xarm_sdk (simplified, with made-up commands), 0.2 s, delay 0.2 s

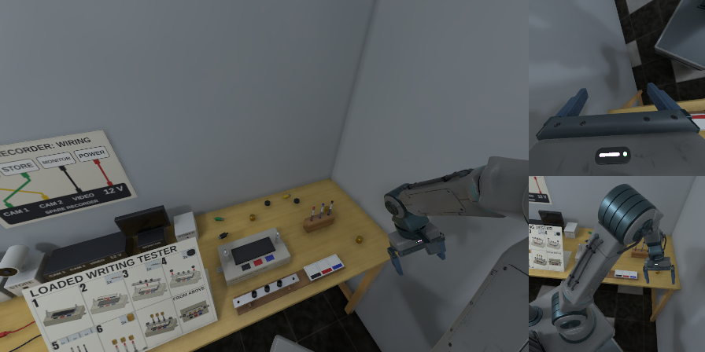R 468 -106 991, -6 -49 -87, -50 77 -40, 110. Base. Camera 3 182 1570, 72 29 -63, 38 -93 0
arm.set_servo_cartesian([468.4, -106.2, 990.8, -155.4, -17.0, -154.6])
arm.set_gripper_position(850)
base.move(0.0, 0.0, 0.0)

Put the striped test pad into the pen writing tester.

arm.set_servo_cartesian([478.5, -17.5, 914.5, -171.0, -14.2, -178.7])
